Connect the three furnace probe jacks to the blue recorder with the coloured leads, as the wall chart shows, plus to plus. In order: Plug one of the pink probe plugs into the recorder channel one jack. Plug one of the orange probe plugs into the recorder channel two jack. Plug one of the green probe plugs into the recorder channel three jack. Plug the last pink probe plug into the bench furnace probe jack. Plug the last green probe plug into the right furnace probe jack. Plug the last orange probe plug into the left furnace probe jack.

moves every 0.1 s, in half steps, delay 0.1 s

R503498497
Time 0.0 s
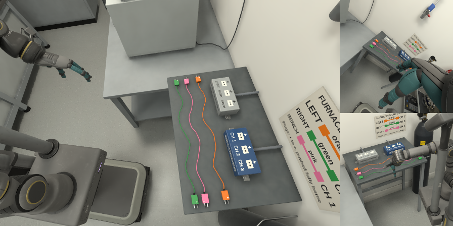C564 R413603343500600500599500486080t513490603i518589604m503590605e382559265

B503502502
B509508506
R503500497 B518516511
B528524516
B536531522
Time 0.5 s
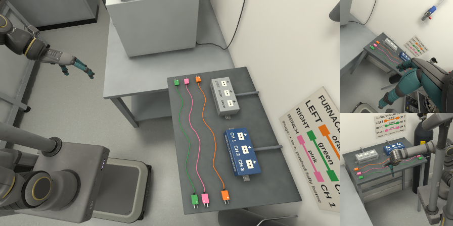C564 R416603347500600500599500489080t513490603i518589604m503590605e385559267

B543537526
B547542529
B551545531
B552547532
B551546532
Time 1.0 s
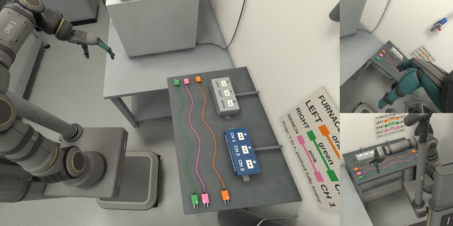C564 R434603371500600500600500500080t513490603i518589604m503590605e413559290

B549544530
B545540528
B539535524
R500498497 B532528520
B524520514
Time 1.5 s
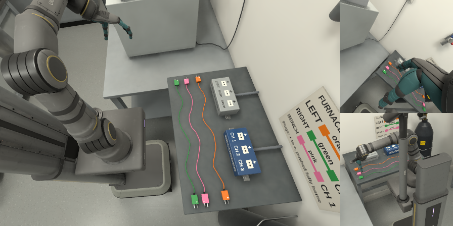C564 R446603394500600500600500509080t513490603i518589604m503590605e432559311

B514512509
hold
hold
hold
hold
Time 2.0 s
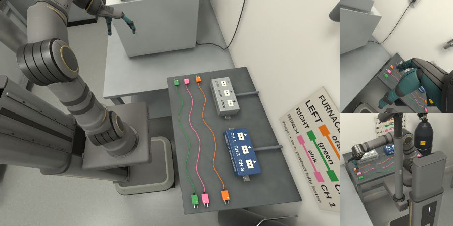C564 R447603398500600500599500510080t513490603i518589604m503590605e435559315

hold
hold
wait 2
Ri499500500m500489500
Ri497500500m500467492
Ri496500500m501452473
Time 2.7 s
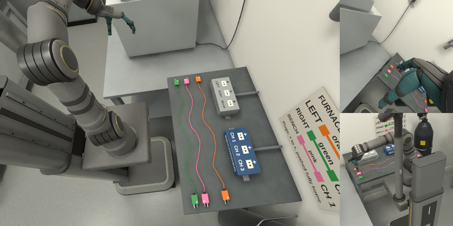C564 R447603398500600500599500510080t513490603i517589604m503583605e435559315

Ri496500500m502461461
Rm502481466
Rm501495482
hold
hold
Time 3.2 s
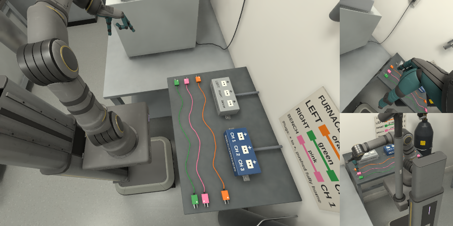C564 R447603398500600500599500510060t513490603i513588604m505537563e435559315

R524512498497494505500t500504501i500495501
R548524498491488511500t500510501i500490501
R580540495487480516500t500512501i500488500
R603552491486476520500t500513500
R626562481488470523500t500511500i500492499
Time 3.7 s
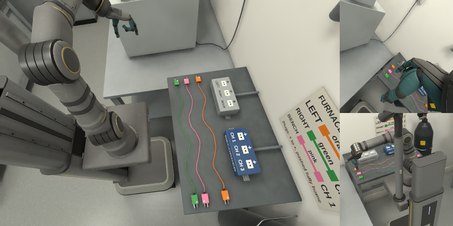C564 R454607398495600495598506517043t513500605i513575606m505537563e437559314

R642568473492468525500t500511500
R653570461497466524500t500505500i500494500
R657570450501468520500t500503500i500495500
R658566438506470513500t500503500
R656562427510474505500i500496500m500500499
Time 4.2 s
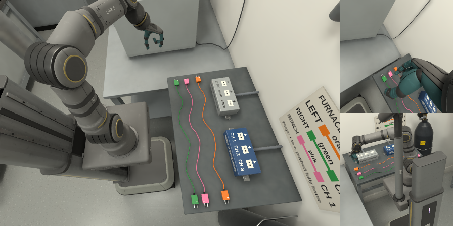C564 R482621391481597487590522537028t513511605i513567605m505537563e442558312

R654558415511478498500t500501500i500499500
R649556406512482492500t500501500i500498500
R643552396512486487500i500501500
R635550387511490482500
R629546376507494478500m500500501
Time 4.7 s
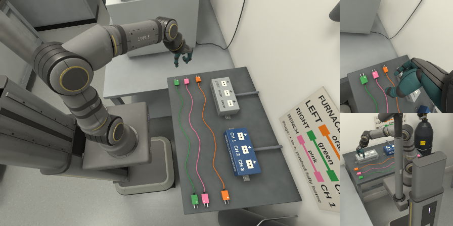C564 R513633373486599493584516551025t513513605i513565605m505537562e446558308

R620544370503498473500
R610542361499502472500
R600540356495504470500
R590538347491508471500
R580538342488510471500
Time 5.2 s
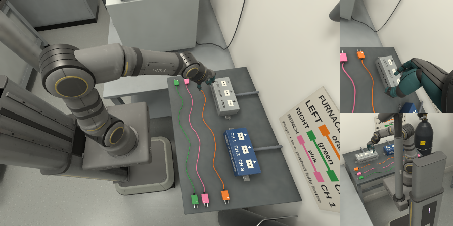C564 R534641349502600494586502551025t513513605i513565605m505537563e448558307

R566536338484512472500
R555534340481514474500
R539528364480514480500
R525522397484512485500
R514516424487508490500
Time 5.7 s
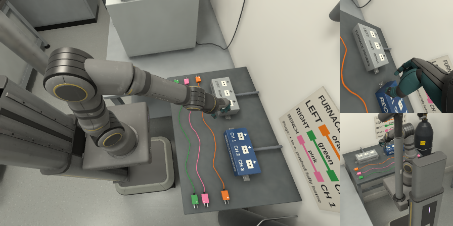C564 R546647319517597483589492544025t513513605i513565605m505537563e452558304

R508514438489506491500
R506514442491506492500
R507512444491506492500e509502474
R506514424488508492500
R503522390481514490500
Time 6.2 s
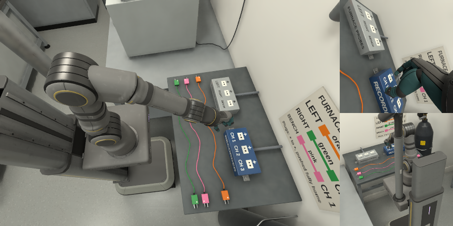C564 R547650305522594473591490540025t513513605i513565605m505537563e454558300

R494528355474520488500
R484532337467522489500
R470536330464524492500
R458536331461526494500
R443540335461528497500
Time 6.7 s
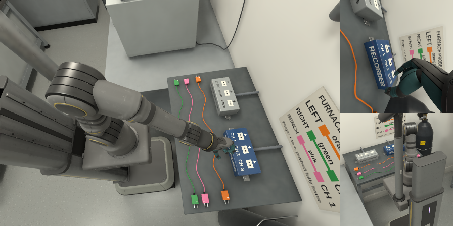C564 R544656275523585452595491529025t513513605i513565605m505537563e457559295

R432542345459528501500
R427544360461526504500
R428544382466522506500
R436546410474518507500
R449548438481512506500
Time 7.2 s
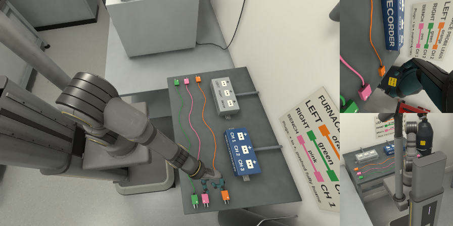C564 R532663250513571431599497515025t513513605i513565605m505537563e461561292

R466542463488508505500
hold
hold
hold
hold
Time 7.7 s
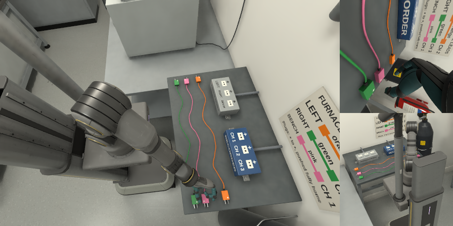C564 R526669243508567426599500511025t513513605i513565605m505537563e467564288

R500500500
R501504502t500503500i500498500
R504518505500504500500t500505500i500495500e518510490
R508536509500506500500t500505500
R508546512500508500500t500505500i500496500
R506546510t500504500i500496500
R504536507t500504500i500496500
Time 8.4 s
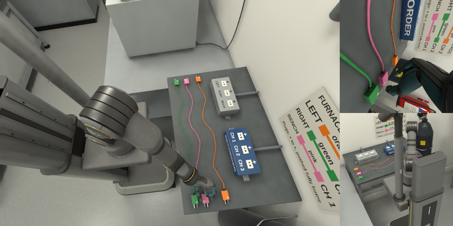C564 R526673244506567426600500508017t513518605i513561605m505537563e472567287

R500524503t500505500i500496500
R498516501t501500500i500496500
Rt500501500i499500500
Rt500505499i500496499m500500499
Rt501510497i501493498m500500497
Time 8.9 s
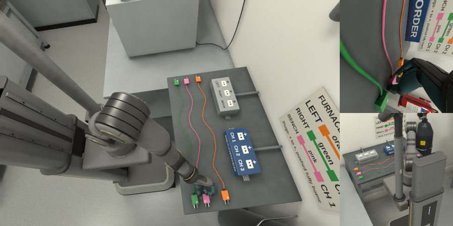C564 R527678245505567426600500507013t513521605i513557605m505537563e476570285

Rt501511497i502490498
Rm500500497
Ri502489497m500500497
R500500500t501510498
R500490500i501490497m500500497
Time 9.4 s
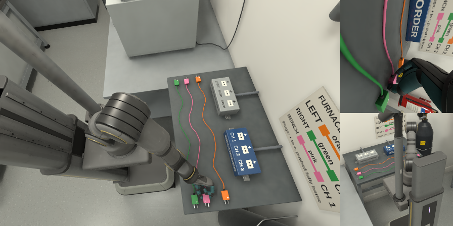C564 R527678245505567426600500507010t513523604i513556605m505537559e476570285

R500472503
R505448512503502497500
R512426526506506495500m500500498
R519416544517516486500
R525414563532530473500
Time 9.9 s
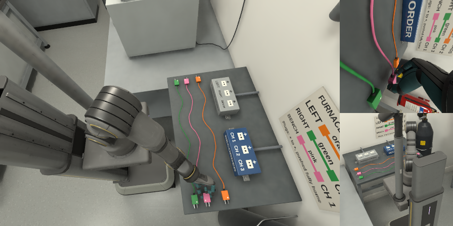C564 R527672247505568426600499506010t513523605i513556605m505537556e471566288

R528424573547542462500t501511497m500501498
R530438575556550455500
R530450575560554451500
R531460576564556448500
R532468578564556448500
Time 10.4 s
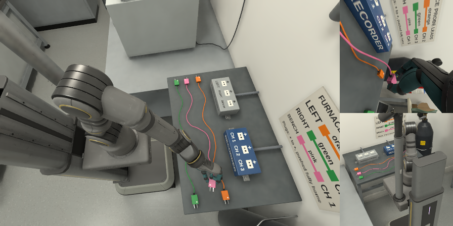C564 R532659260507585447595478477011t513523604i513556605m505538553e458560296

R534474579564556448500
R534480579562556449500
R537484579561556448500
R538488578562556449500
R540492577564556448500
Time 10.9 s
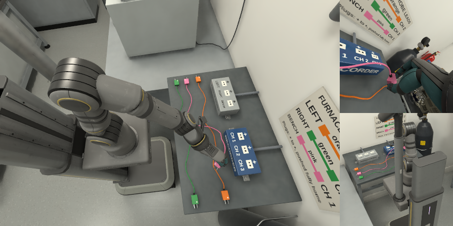C564 R539654277526595480567468433011t513523604i513556605m505538553e456559299

R541498573564556448500
R543500571562554449500
R550504568556550452500
R557508567549544458500
R561510556538534467500
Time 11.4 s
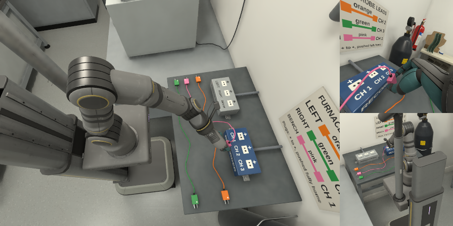C564 R548653292555584503527486405011t513523604i513556605m505538553e462561301

R562512544
R549510526512510490500
R531506515
hold
hold
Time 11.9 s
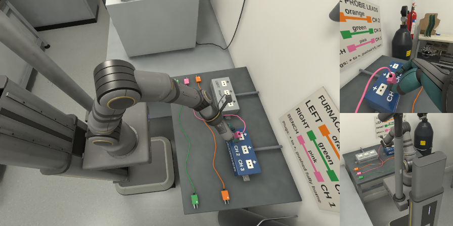C564 R559655301567574507511500401011t513523604i513556605m505538553e472566303

hold
hold
R517504501501502489500
R532508507502504477500
R541514507501504473500
R538516510500502476500
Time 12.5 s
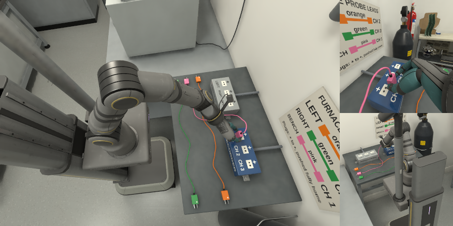C564 R562655301570571507510500400011t513523604i513556605m505538553e475567303

R524516506
R513514502501500492500
R506514500
R502514499
R502514499
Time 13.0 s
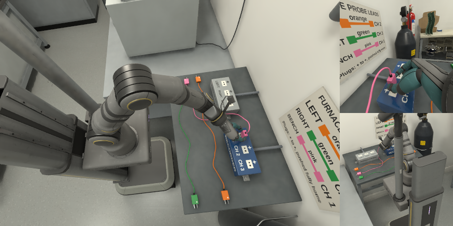C564 R567658303578563506509499400011t513523604i513556605m505538553e480571304

R499514498
hold
hold
R502506499
hold
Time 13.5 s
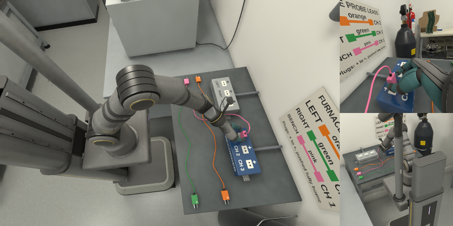C564 R567659303578562507509499400011t514524604i513556605m505538553e481572305

hold
hold
R500508500497500500500t499519493i502481493m500500501
R501510502t501531486i505470486
R500514503494500500500t502536482i507465481e514514498
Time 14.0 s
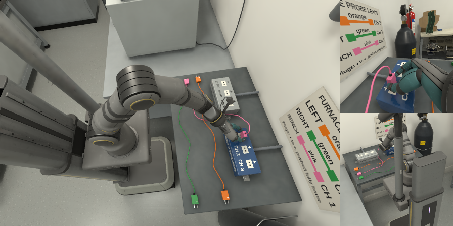C564 R567660303578562506509499400010t514524604i512556605m505538553e482573305

R501518502492500499500
R500520500492500499500m500500499
R502524499493500501500
R503526500i507465480
R504526499497500503500
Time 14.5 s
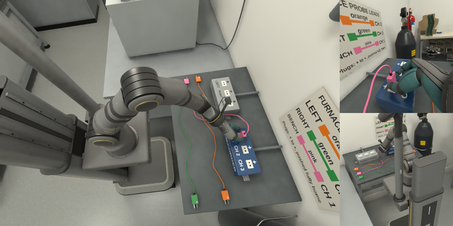C564 R567661303579561504509494401009t515525604i513556605m505538553e484575305

R504522499
hold
R504510499505500503500t502535481i506465481
R505504496508500503500
R505500496511500504500
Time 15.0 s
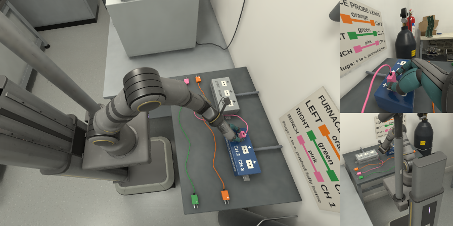C564 R566663303579561503509494401009t516525604i514556605m505538553e484575305

R505498496511502504500
R506498498
hold
hold
R503500497
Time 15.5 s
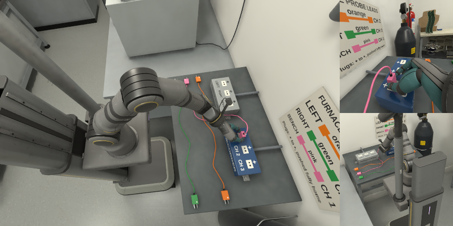C564 R567662303578562506509499400009t514525604i514555605m505538553e483574304

hold
Rt505536481
R503502497t502520493i502481493
R503504497t500500499i500499500
R503506497t500499500i500501500
Rt500499500i501502500
R495492497t500499500i501502500
R481472490t500499500i500502500
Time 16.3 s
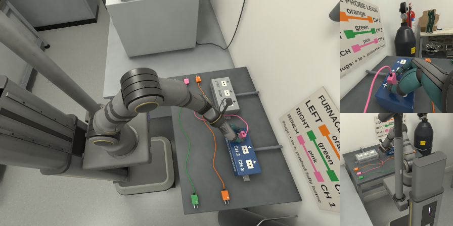C564 R567663303578563506508499400013t513522604i513558605m505538553e483574304

R461450473501504502500t500490500i500508501m500499504
R444436450503510503500t500483500i500514501m500500505
R437438427505528506500t500484499i500512500m500500505
R441448413512554514500t499493500i499506500m500500505
R450466405515576521500m500499504
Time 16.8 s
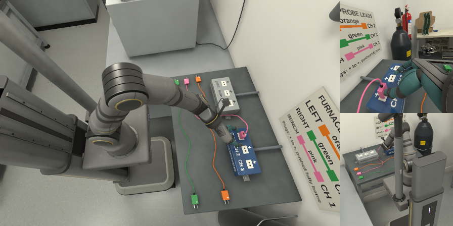C564 R558653295577564502501501400036t513506604i513571606m505537558e472565302

R460480408519590526500t500502501m500499503
R467496410521596527500t500502500m500500502
R470506410522598529500
R476516410522598529500
R480524409522598529500
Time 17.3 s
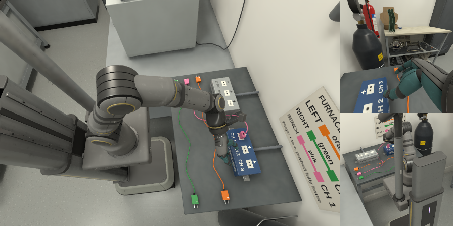C564 R551650278560575472449509414034t513507604i512572606m505537562e474567299

R485534412522596526500
R488542415521594524500
R489554420520584523500
R490568427514570520500
R490576440510550515500
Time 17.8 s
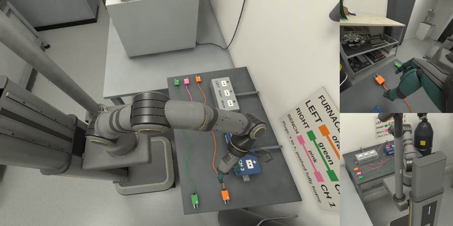C564 R546658259517589457405504469034t513507604i512572606m505537562e493586289

R493574458
R495558475
R498536489
hold
hold
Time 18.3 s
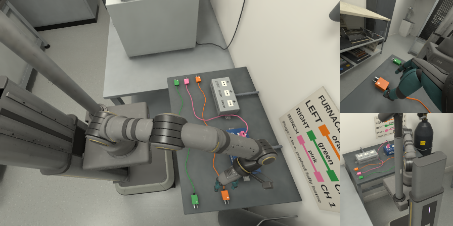C564 R544670252506591458401499485034t513507604i512572606m505537562e497596285

hold
hold
R503510495502502499500t500505500i500498499
R505522488502506499500
R505534485t500505500i500497500
R504538483500506500500t500504500i500495500
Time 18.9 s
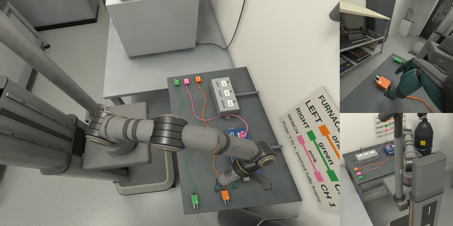C564 R545673251506591459401500487029t513511604i513570605m505537562e498598284

R502532487t500504500i500495500
R502524490t500504500i500495500
Rt500504500i500495500
Rt500504500i500495500
Rt500504500i500495500
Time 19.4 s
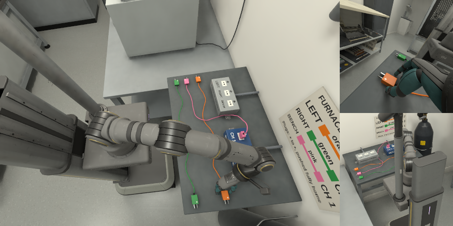C564 R545678249504591458401500489021t513516604i513563605m505537562e499602284

R500500500t500504500i500495500
Rt500504500i500495500
Rt499504500i500495500
Rt499504500i500495500
Rt499501500i500498500
